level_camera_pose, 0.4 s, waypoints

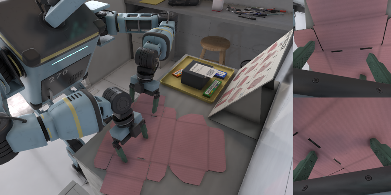R -66 595 398, 19 97 -14, 60 0 80, 110. L -39 572 589, -12 97 -19, 81 -2 -59, 107. Base. Camera 1372, -3 67 74, 100 4 0
R484649350519597486560500580110 L490643397488597481581498441107 B500500500

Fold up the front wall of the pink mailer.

R489644342519597486560500580110 L491643399490597480581496441107
